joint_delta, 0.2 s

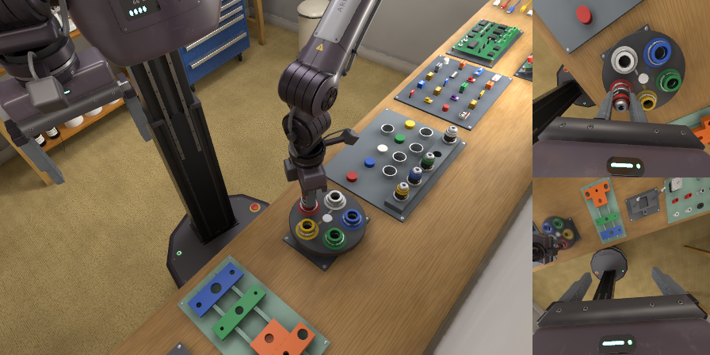R joints -28 136 50 123 -75 38 159, 394 -206 1258, 0 0 -100, 0 -100 0, 110. L joints 93 24 -126 101 -56 -4 -128, 423 108 938, 0 0 -100, 92 -38 0, 27. Torso joints 882. Base. Camera 813 -184 1581, -58 29 -76, 55 83 -10

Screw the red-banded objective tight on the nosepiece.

R500500500499500500499500 L522484468503527515323473 B500500500
